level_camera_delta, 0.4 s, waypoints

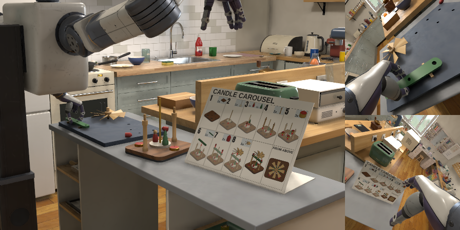R 137 58 1395, 0 100 0, 80 0 60, 96, tips 15 -12 123, 21 106 124, 4 106 125, -13 107 122, -28 104 102. L -458 526 2132, 0 100 0, -79 0 -61, 24, tips 15 -27 124, 23 -66 125, 6 -66 125, -10 -40 58, -21 -40 53. Base. Camera 563, 0 23 97, 100 0 0

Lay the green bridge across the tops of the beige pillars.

R500500500 L516470486501501500486t503471490i498515496m500513495r499498498l500499499 B500500500
